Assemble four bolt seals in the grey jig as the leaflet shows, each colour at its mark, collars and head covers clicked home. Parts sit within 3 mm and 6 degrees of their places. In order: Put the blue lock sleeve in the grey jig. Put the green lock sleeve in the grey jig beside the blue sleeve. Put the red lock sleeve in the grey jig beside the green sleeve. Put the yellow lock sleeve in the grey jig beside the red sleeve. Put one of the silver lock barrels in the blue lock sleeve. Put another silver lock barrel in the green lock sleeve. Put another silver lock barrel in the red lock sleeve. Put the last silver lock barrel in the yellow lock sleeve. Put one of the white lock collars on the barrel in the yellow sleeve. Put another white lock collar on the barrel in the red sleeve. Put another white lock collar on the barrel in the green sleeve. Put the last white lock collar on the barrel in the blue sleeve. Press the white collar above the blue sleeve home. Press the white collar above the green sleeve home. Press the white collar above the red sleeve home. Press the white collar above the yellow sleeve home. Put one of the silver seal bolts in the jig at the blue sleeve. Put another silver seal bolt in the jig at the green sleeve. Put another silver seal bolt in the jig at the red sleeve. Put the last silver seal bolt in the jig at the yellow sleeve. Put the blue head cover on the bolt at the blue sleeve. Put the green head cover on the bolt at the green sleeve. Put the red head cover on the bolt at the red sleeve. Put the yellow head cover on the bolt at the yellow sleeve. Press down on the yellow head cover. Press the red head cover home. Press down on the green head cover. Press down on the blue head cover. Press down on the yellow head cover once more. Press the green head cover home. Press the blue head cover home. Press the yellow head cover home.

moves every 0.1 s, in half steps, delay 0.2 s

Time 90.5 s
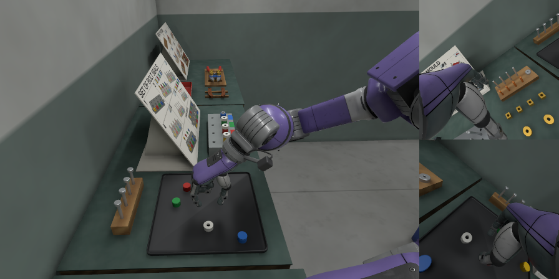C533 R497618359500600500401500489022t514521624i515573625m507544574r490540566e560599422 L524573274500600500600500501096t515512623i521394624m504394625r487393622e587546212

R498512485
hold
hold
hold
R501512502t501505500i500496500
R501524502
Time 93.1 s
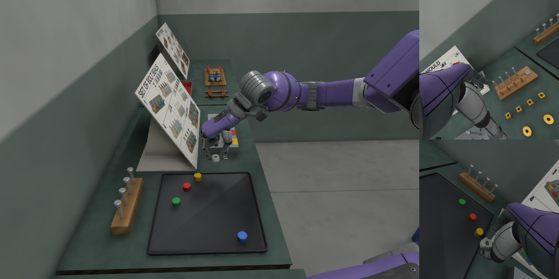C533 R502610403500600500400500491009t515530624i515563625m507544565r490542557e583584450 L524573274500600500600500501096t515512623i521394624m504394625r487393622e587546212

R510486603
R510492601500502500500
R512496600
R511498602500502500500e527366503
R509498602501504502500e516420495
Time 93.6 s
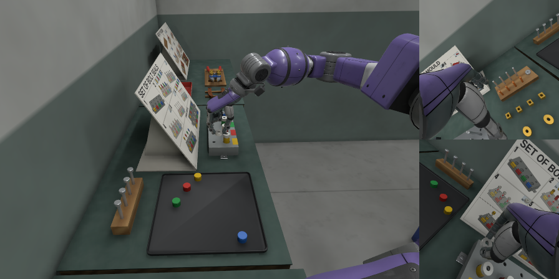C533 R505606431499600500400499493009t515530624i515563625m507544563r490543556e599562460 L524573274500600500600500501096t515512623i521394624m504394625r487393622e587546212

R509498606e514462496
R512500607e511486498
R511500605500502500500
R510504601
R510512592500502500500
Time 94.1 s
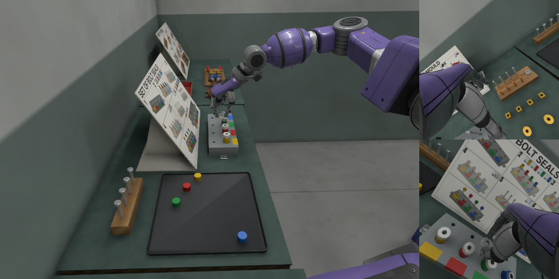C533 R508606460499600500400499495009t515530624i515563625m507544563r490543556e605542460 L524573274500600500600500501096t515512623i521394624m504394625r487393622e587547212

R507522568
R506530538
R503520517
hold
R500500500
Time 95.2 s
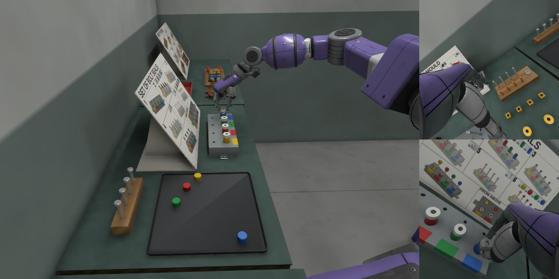C533 R510611481498600500400498497009t515530624i515563625m507544563r490543556e604550461 L524573274500600500600500501096t515512623i521394624m504394625r487393622e587547212

R500508500
R500506500
hold
hold
hold
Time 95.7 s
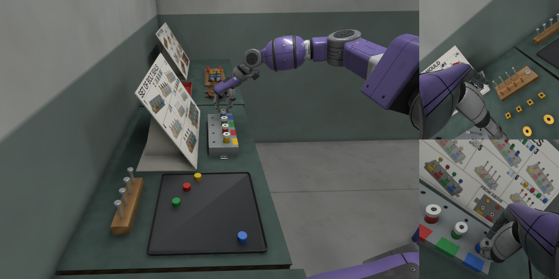C533 R510613481498600500400498497009t515530624i515563625m507544563r490543556e603551461 L524573274500600500600500501096t515512623i521394624m504394625r487393622e587547212

Rt500506499i501494499
R500502500t501500500i500499500
Rt500499500i500501500
Rt500498500i500501500
R500500500t500498500i500502500
R500496500t500497500i500503500
R500482500t500497500i500504500
R503470501t500497500m500499505r500499504
R521478499m500500506r500499505
R537494499501500497500m500500506r500500506
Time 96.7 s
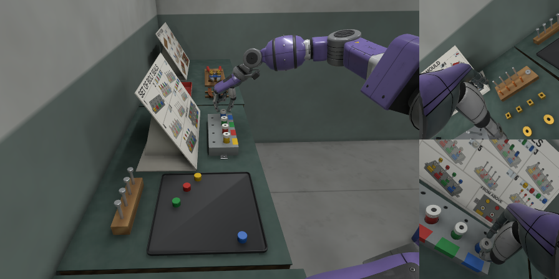C533 R510612481498600500400498497016t515526624i515568626m507544563r490543556e603550461 L524573274500600500600500501096t515512623i521394624m504394625r487393622e587547212

R529508502r500499506
R510516501499500498500m499500502
R500520500m499500502r500499503
R501520502m500500502
R504526500m500500502
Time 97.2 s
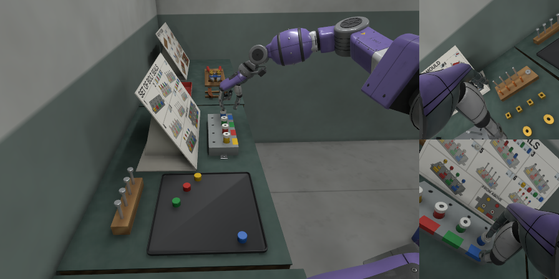C533 R516611481500600500400500497018t515524624i515570626m507544571r490541564e607542460 L524573274500600500600500501096t515512623i521394624m504394625r487393622e587547212

R504530500m500500502
R504530502i500503500m500500502
R505524501
R504500500i499504501
R501476495i499505502
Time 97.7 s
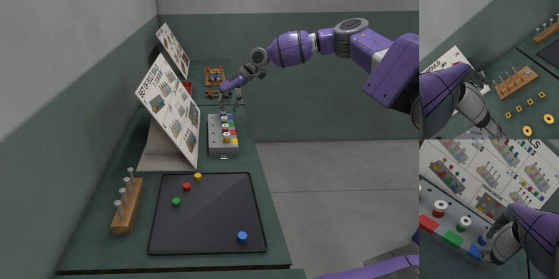C533 R515612482497600500400497497016t515524624i515567625m506543574r490540566e606543460 L524573274500600500600500501096t515512623i521394624m504394625r487393622e587547212

R499472470
R502484443i499500500
R502498432i500498499
R502506436
R501514462
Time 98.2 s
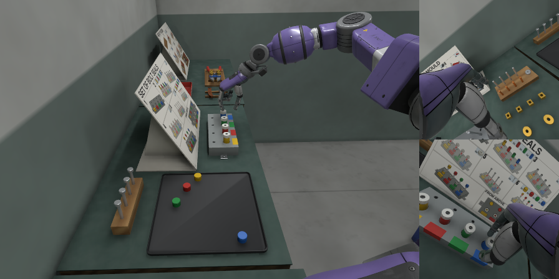C533 R516608475500600500400500497019t515524624i515572626m506543574r490540566e608538459 L524573274500600500600500501096t515512623i521394624m504394625r487393622e587547212

R500516488
R501520497
R501520502
R504526500i500500501
R504532500i500501501
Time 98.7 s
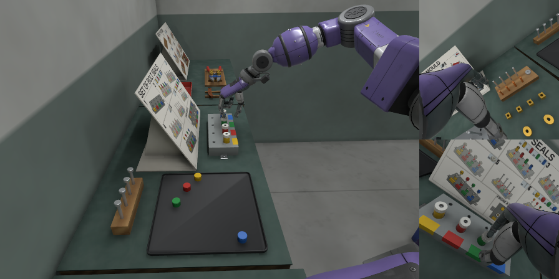C533 R516611466499600500400499497018t515524624i515569625m506543574r490540566e608535459 L524573274500600500600500501096t515512623i521394624m504394625r487393622e587547212

hold
R507526500
R507504500i501504502
R504482495
R500478472i500502501e495468491
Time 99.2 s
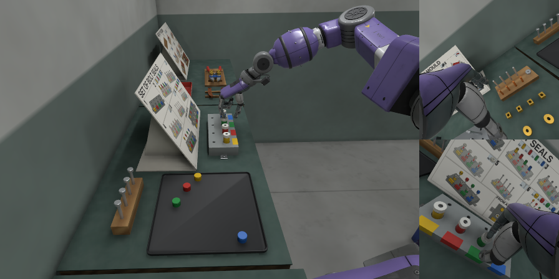C533 R515612466497600501400497497017t515524624i515567624m506543574r490540566e608535459 L524573274500600500600500501096t515512623i521394624m504394625r487393622e587547212

R501484446i499500500e492454486
R503498433i500499499
R502506436i500498499
R500512461
R501516486
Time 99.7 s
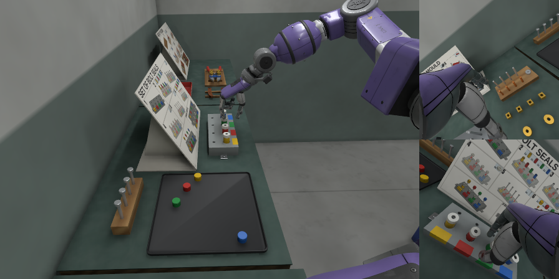C533 R516609457500600500400500497018t515524624i515571626m506543574r490540566e606526456 L524573274500600500600500501096t515512623i521394624m504394625r487393622e587546212

R502520499
R501520502
R503522501
R505528501i500503501
R505528501
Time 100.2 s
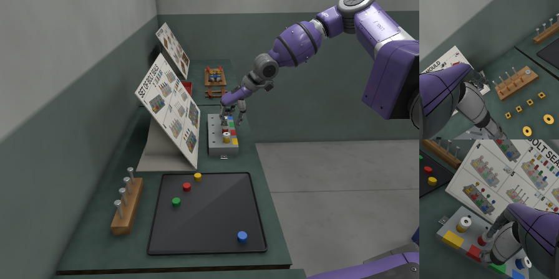C533 R516612451499600500400499497017t515524624i515568625m506543574r490540566e603524455 L524573274500600500600500501096t515512623i521394624m504394625r487393622e587546212

R505522501i500505502
R505498501i499506502
R502476496i499507502
R498472473i499505501
R502484448i500501500
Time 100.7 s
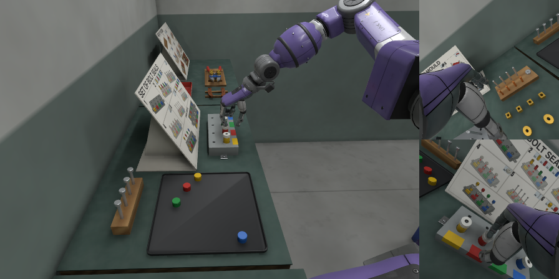C533 R517612451499600500400499497017t515524624i515568625m506543574r490540566e603524455 L524573274500600500600500501096t515512623i521394624m504394625r487393622e587547212

R503500431i500498499e463448468
R503508433e480484489
R502512460i500498499e498514508
R500516488e503524512
R500520500e500524512
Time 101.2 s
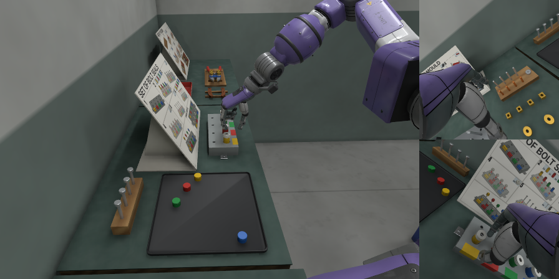C533 R517609438500600500400500497018t515524624i515570626m506543574r490540566e599515450 L524573274500600500600500501096t515512623i521394624m504394625r487393622e587546212

R500520500e503524512
R503522501e503524512
R504528502i500503501e500526512
R505526504i500504502
R506520503i500506502
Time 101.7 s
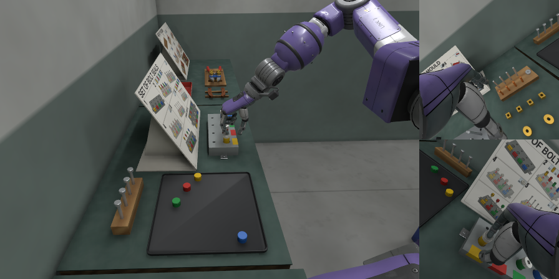C533 R516612436498600500400498497016t515524624i515567624m506543574r490540566e600521453 L524573274500600500600500501096t515512623i521394624m504394625r487393622e587546212

R504498502i499507502
R498470501i499507502
R472442496i499506501
R451430487i499500500
R447438485i500497499
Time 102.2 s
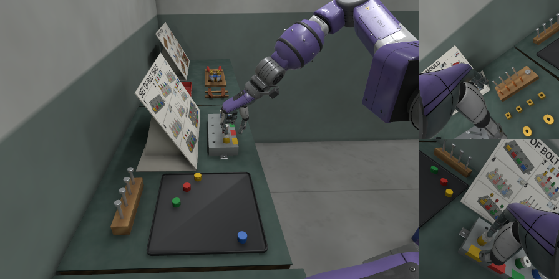C533 R516610437499600499400499497019t515524624i515572626m506543574r490540566e599516451 L524573274500600500600500501096t515512623i521394624m504394625r487393622e587547212

R459454489
R478472494
hold
hold
hold
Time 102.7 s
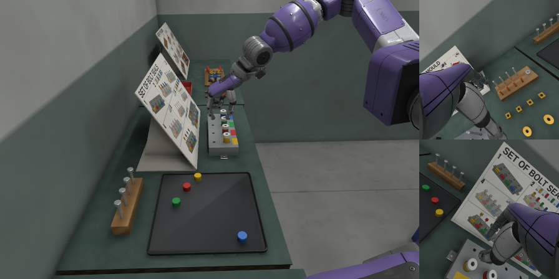C533 R506596434500600500400500497018t515524624i515570625m506543574r490540566e594511446 L524573274500600500600500501096t515512623i521394624m504394625r487393622e587547212

hold
Re511524519
Re520554537
Re524572544
Re521576539
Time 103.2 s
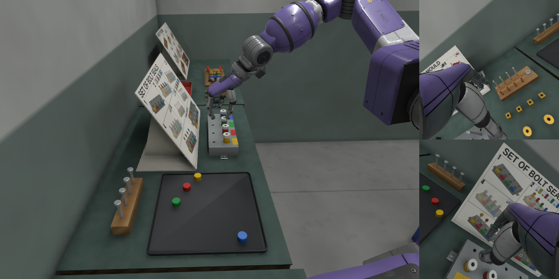C533 R506595433500600500400500497018t515524624i515570625m506543574r490540566e595513448 L524573274500600500600500501096t515512623i521394624m504394625r487393622e587546212

R498500501e516582535
Re510588529
Re509586523
Re505580516
Re501562509
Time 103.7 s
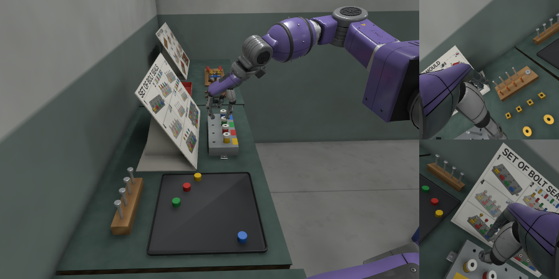C533 R506596434500600500400500497018t515524624i515570625m506543574r490540566e600534458 L524573274500600500600500501096t515512623i521394624m504394625r487393622e587546212

Re496542505
hold
Re499514503
hold
hold
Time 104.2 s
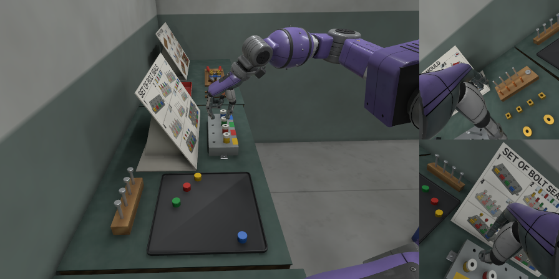C533 R506595434500600500400500497018t515524624i515570625m506543574r490540566e600549460 L524573274500600500600500501096t515512623i521394624m504394625r487393622e587546212

hold
hold
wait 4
R501502502
R504504502499502498500
R508508502499506498500
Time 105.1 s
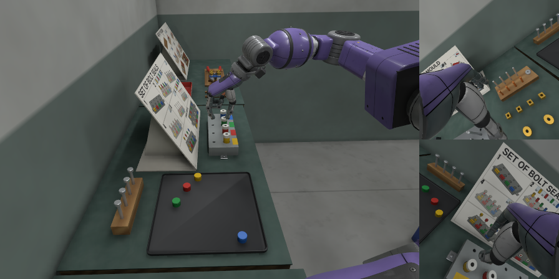C533 R506596434500600500400500497018t515524624i515570625m506543574r490540566e600550460 L524573274500600500600500501096t515512623i521394624m504394625r487393622e587547212

R511514503496506498500
R512520500496506498500e507536500
R511522496495508496500
R510524485494506494500e498550497 Le497502499
R505524474494504497500e488566491
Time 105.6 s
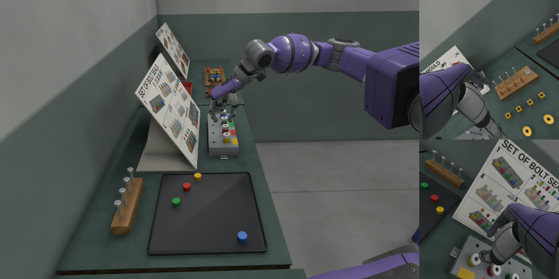C533 R508599434502600497400502502018t515524624i515570625m506543574r490540566e602556461 L524573274500600500600500501096t515512623i521394624m504394625r487393622e587547212

R499528454494502497500e477568488
R494524446495500496500e469556486
R489514437496496498500
R482506427497494499500
R481498421500492500500e439544471
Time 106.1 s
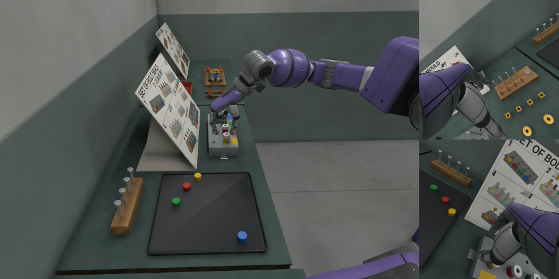C533 R508605423505600492400506504018t515524624i515570625m506543574r490540566e598571458 L524573274500600500600500501096t515512623i521394624m504394625r487393622e586548212

R479488422501490502500e439528471
R479482422504488502500e436518470
R482478422505488504500e439510471
R487476434506490506500e447504473
R488476444506492506500e453500475
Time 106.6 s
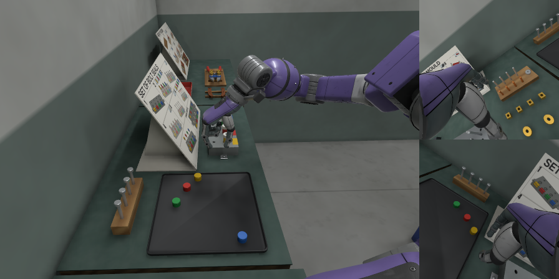C533 R503603402505600494400505495018t515524624i515570625m506543574r490540566e581581451 L524573274500600500600500501096t515512623i521394624m504394625r487393622e586547212

R491478454506494506500e459494478
R494482466506494506500e472494484
R497488479e482496490
R498496489
hold
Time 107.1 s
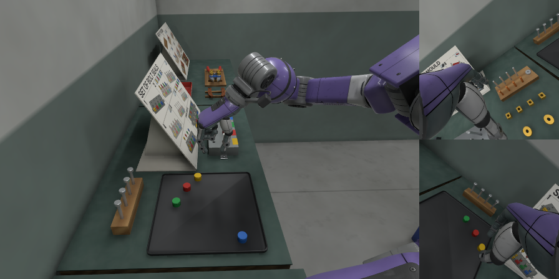C533 R500597389500600500401500489018t515524624i515570625m506543574r490540566e569581444 L524573274500600500600500501096t515512623i521394624m504394625r487393622e586547212

hold
R496498500e502488499 Le504490500
R477492500t500503500i500497500e488490488
R451490496t500508499i501493499m500500498r500500499
R424498494t499500500i500499500m499500500r500500501
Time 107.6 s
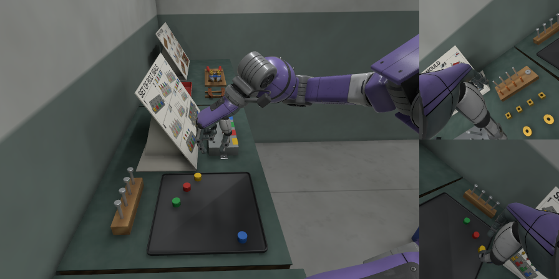C533 R499596388500600500401500489018t515524624i515570625m506543574r490540566e568580444 L524572274500600500600500501096t515512623i521394624m504394625r487393622e587547212

R405506493t500497500m500500501r500500501
R397512491501500502500t500496500
R393514491
R393514491501500502500i500501500
R396514494
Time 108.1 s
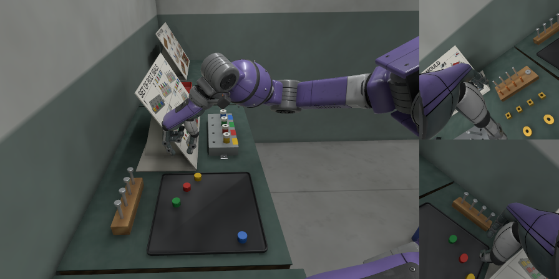C533 R476597387501600500401501488016t515525624i515568625m506543574r490540566e556580433 L524573274500600500600500501096t515512623i521394624m504394625r487393622e587546212

R398516493
R405518493
R424522494
R451522496
R477514500
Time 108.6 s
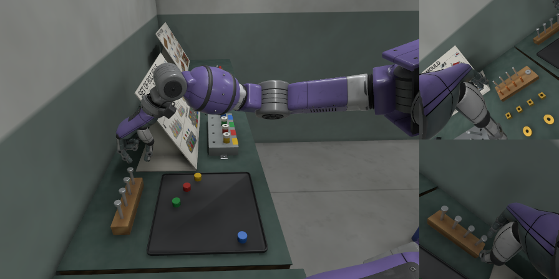C533 R448602385501600500401501488017t515525624i515569625m506543575r490540566e541574413 L524573274500600500600500501096t515512623i521394624m504394625r487393622e587546212

hold
R498502501
hold
hold
R500514500t500502500i500498500
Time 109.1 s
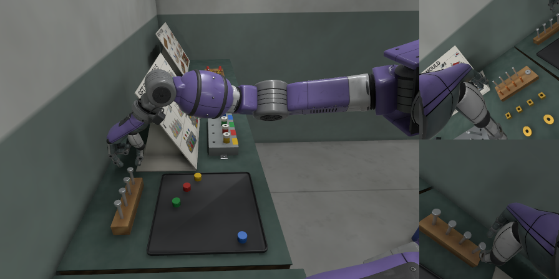C533 R444604384500600500401500488017t515525624i515569625m506543575r490540566e538572407 L524573274500600500600500501096t515512623i521394624m504394625r487393622e587546212

R500526500t500504500i500496500
R500524500i500496500
R500514500t500504500i500495500
R500508500t500503500i500495500
Rt500503500i500495500
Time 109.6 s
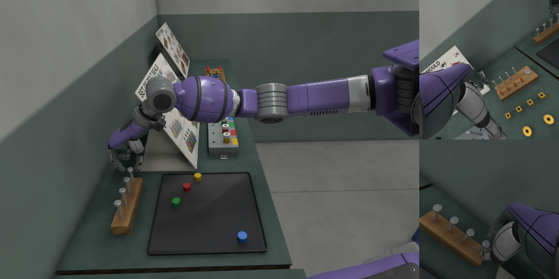C533 R444609384500600500401500488011t515528624i515565625m506543575r490540566e538574407 L524573274500600500600500501096t515512623i521394624m504394625r487393622e587546212

Rt500503500i500495500
R500498500t500503500i501495500
R500490500t500499500i500499500
R500480500t500504499i501495498m500500499r500500499
R500464500t501509498i501491497m500500497r500500497
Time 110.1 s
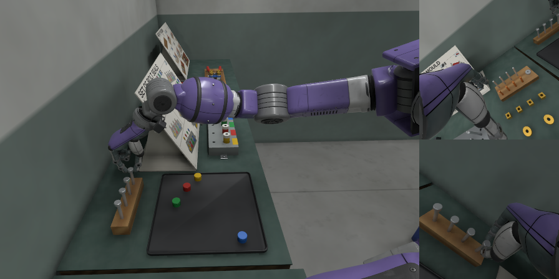C533 R444609384500600500401500488006t515531624i516560626m506543575r490540566e539574407 L524573274500600500600500501096t515512623i521394624m504394625r487393622e587546212

R503452501t501512496i502490496
R517454502t501511497m500500497r500500497e504484523
R537462504t501511497i502489497m500500497r500500497
R567476507m500500497r500500497
R594488510500502500500m500500497r500500497
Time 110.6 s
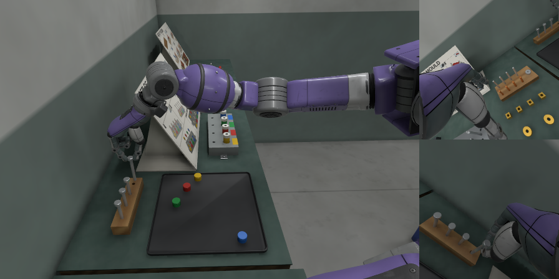C533 R446599384500600500401500489004t515532624i516558625m507544571r490540563e538570409 L524573274500600500600500501096t515512623i521394624m504394625r487393622e587546212

R608498511
R610500510499502498500i501489496m500500497r500501497
R607502509
R607502512m500500497r500501498e560508562
R606502526500502496500
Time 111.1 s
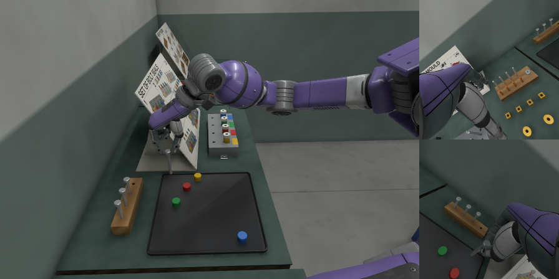C533 R473596387498600500400498490004t515532624i516558626m507544566r490541558e552579428 L524573274500600500600500501096t515512623i521394624m504394625r487393622e587546212

R595502544m500501498r500501499
R568502569499502498500
R540502592499502498500
R521502606
R507500607499502498500
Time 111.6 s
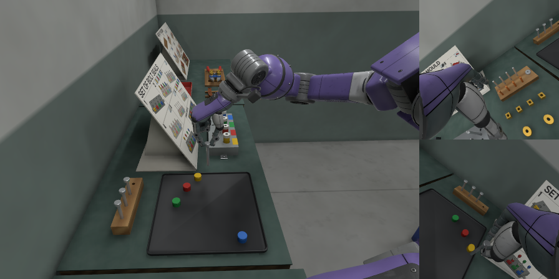C533 R497597399499600501400499492004t515532624i516558626m507545564r490542556e571578446 L524573274500600500600500501096t515512623i521394624m504394625r487393622e587546212

R501500608
R500500611500502500500
R500500611500502500500
R499500609
R500502607502502499500
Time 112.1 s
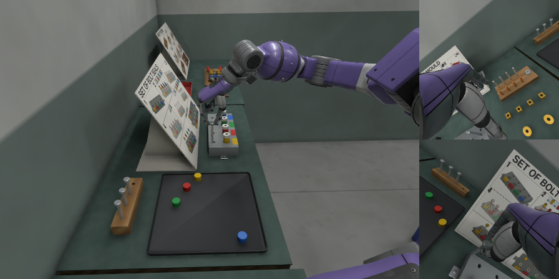C533 R498597429500600500400500493004t515532624i516558626m507545564r490543556e589568457 L524573274500600500600500501096t515512623i521394624m504394625r487393622e587546212

R501502608502504499500
R502500610
R501500608501502502500e501490502
R501504604501502502500
R500506602
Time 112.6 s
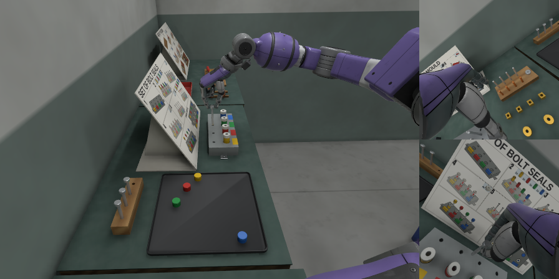C533 R499597460500600500400500495004t515532624i516558626m507545564r490543556e596561459 L524573274500600500600500501096t515512623i521394624m504394625r487393622e587546212

R500514579502502499500
R500518551502502499500
R500512528
hold
hold
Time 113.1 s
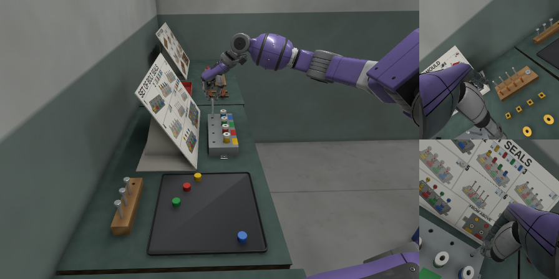C533 R499600481500600500400500497004t515532624i516558626m507545564r490543556e591564458 L524573274500600500600500501096t515512623i521394624m504394625r487393622e587546212

hold
R499502498499500503500
R499506498500500504500
R500506500500500504500
R500506500
